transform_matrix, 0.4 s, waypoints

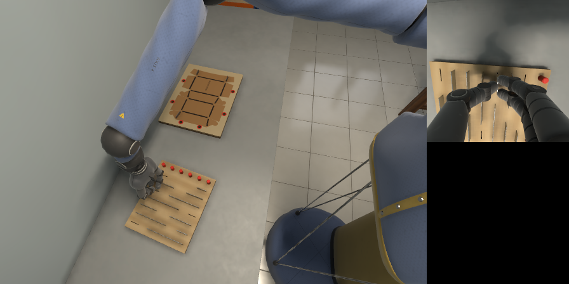R 819 14 52, 0 0 -100, -16 -99 0, 0, tips 0 -11 176, 15 9 178, -15 9 178. Base. Camera 495 257 904, 14 -48 -86, -97 -22 -4
matrix: 0.987 -0.158 0.003 0.819 -0.158 -0.987 -0.001 0.014 0.003 0.001 -1.000 0.052; gripper: 0.000; thumb: 0.000 -0.011 0.176; index: 0.015 0.009 0.178; middle: -0.015 0.009 0.178
base: 0.000 0.000 0.000

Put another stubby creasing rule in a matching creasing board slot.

matrix: 0.952 -0.305 -0.007 0.806 -0.305 -0.952 0.006 -0.025 -0.009 -0.004 -1.000 0.076; thumb: 0.000 -0.003 0.173; index: 0.015 0.001 0.175; middle: -0.015 0.004 0.176
